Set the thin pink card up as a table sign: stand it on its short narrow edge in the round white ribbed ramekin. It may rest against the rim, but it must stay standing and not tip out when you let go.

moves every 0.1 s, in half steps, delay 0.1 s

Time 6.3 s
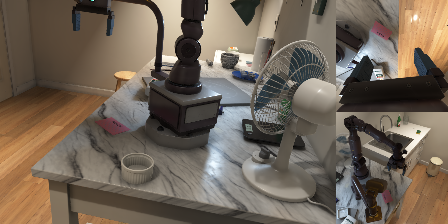C523 R442539484496600496400496505094e516469485

hold
R504512500498496498500
R512528503493490493500
R518550506487484489500
R520566506481478484500
R522576506480474482500
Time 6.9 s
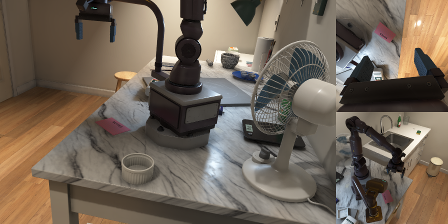C523 R445549485504599487400504494094e511469485

R519580508477474484500
R518580506477474484500
R518578506475474486500
R518578506475476488500
R518578506473476487500
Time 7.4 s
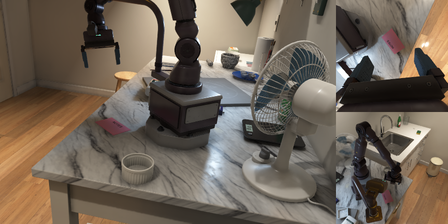C523 R450570487524592469406514468094e492474488

R518578504473476487500
R516576506473476489500
R516576506471478491500
R516578504471478491500
R516578502471478491500
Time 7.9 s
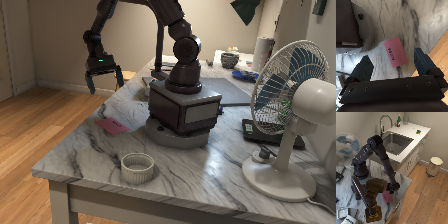C523 R454591488541578454417512446094e470488498

R514576499469480493500
R512570499471484493500e444580535
R512562499474486495500e455572524
R508552499482490498500
R506542499490494499500
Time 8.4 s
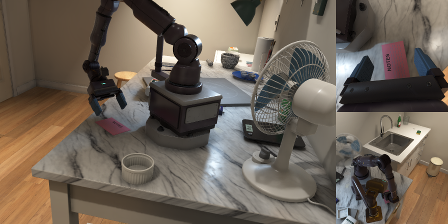C523 R458610488554562443427500432094e456508506

R504526498
R502510498
hold
R500500500
R500500500500500500488
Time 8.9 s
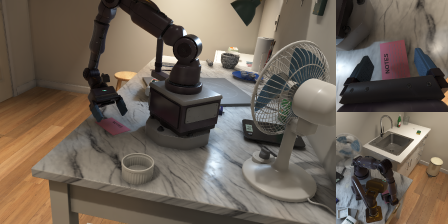C523 R458612487554562443427500431094e455511507

R500510500
R500524502
R500530502
R500526500
R500518500
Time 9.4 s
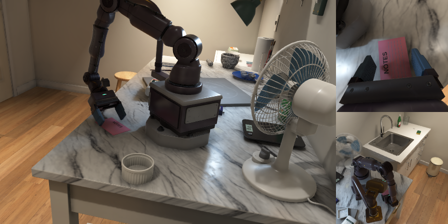C523 R458618487554561443427500431082e453516508

R498512500
R500508500
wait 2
R500502500
R500500500500500500497
R500500500500500500496
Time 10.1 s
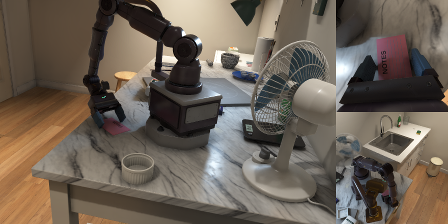C523 R458619487554561443427500431081e452517508

hold
R500500500500500500497
hold
hold
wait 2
R502490500
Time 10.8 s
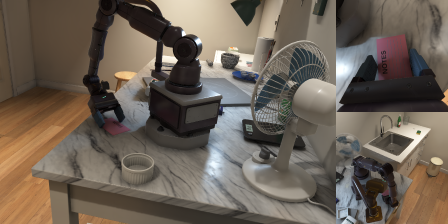C523 R458619487554561443427500431076e452517508

R502478500
R500462500
R498454500
R500466500
hold
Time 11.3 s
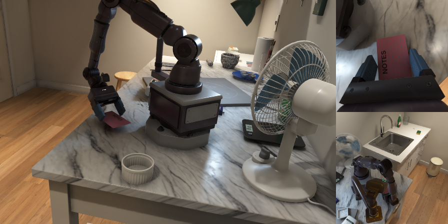C523 R458611487554562443427500431076e455510506

hold
hold
R501484492505500507500
R504466482513500513500
R505452470518500520500
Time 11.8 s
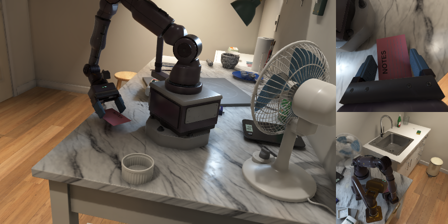C523 R459606485550568447427499431076e458504504

R506446458522498524500
R509446447526498527500
R512452441526498527500
R512458437524498526500
R514460435524498526500
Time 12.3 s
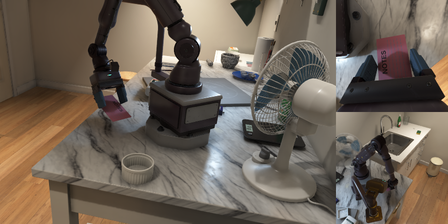C523 R462593470531589465429497430076e476482489

R517464433526500527500
R519468433526498527500
R523474432526498527500
R525478432526498527500
R527480432526498527500
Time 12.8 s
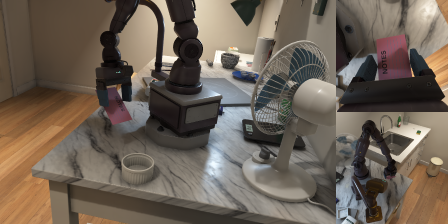C523 R467586454509599487431497428076e497473476

R529482430524498524500
R531486429524500524500
R533490429526500527500
R537496431526500527500
R537498433526500527500
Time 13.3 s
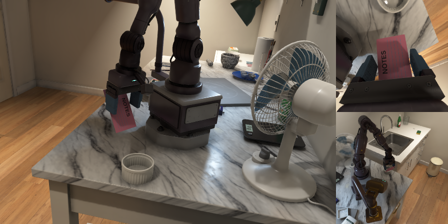C523 R476582435485598510433497426076e507472465

R538504435526498527500
R540510436526498527500
R542518438526500527500
R542524444526500525500
R535530455522498522500
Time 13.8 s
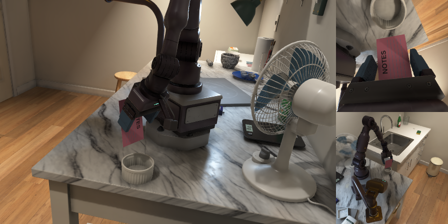C523 R486586419461586533434499425076e514481444

R527536469518498518500
R516538481511500511500
R509534489506500505500e501530466
R504520496
hold
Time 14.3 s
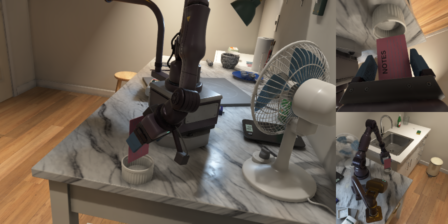C523 R491594414453578541435500424076e517491431

hold
hold
R498504500
R498508500
R498512500
R498514500
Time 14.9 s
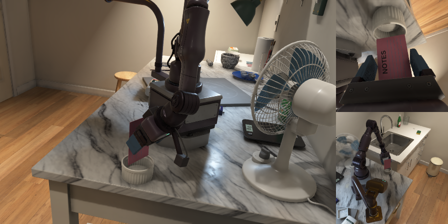C523 R491595414453579540435500424076e517492431

hold
hold
hold
R502512500
R500524500
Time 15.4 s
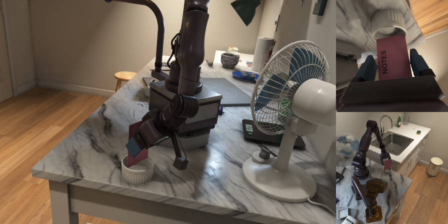C523 R491598414453579540435500424076e517493429

R500526500
R500522500
R500518500
R500514500
R500510500
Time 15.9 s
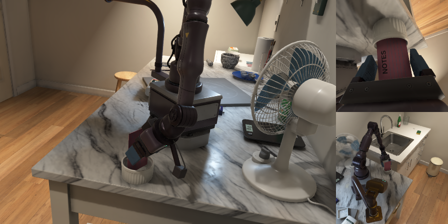C523 R490603414453579540435500424076e517497426

R500508500
R500508500
R502508500
hold
hold
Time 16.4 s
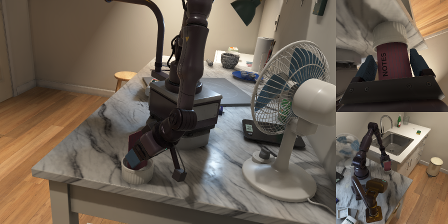C523 R491605413453579540435500424076e518498425

hold
R500502500500500498518
hold
hold
hold
R507488495
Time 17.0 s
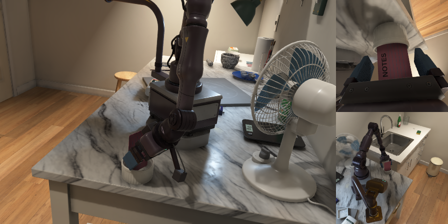C523 R491605413454579540435501424094e517498425

R518466484
R531444471
R542424462e501464532
R546414460e495464534
R542412464e499468532
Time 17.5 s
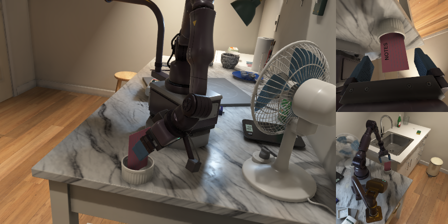C523 R499589406454579540435501424094e518491432

R531432473
R515466487
hold
hold
hold
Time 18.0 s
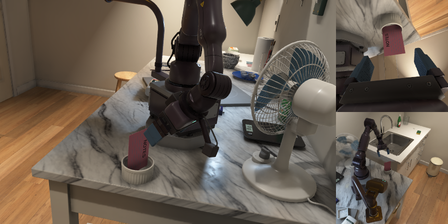C523 R503580403454579540435501424094e518488435

hold
hold
hold
hold
hold
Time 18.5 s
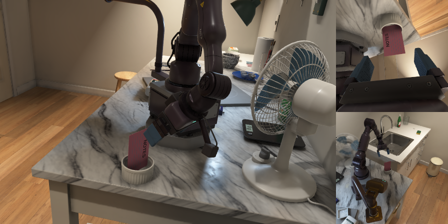C523 R503580403454579540435501424094e518488435

hold
hold
hold
hold
hold
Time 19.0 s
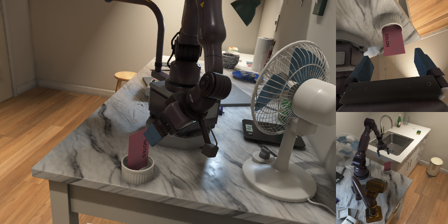C523 R503580403454579540435501424094e518488435

done
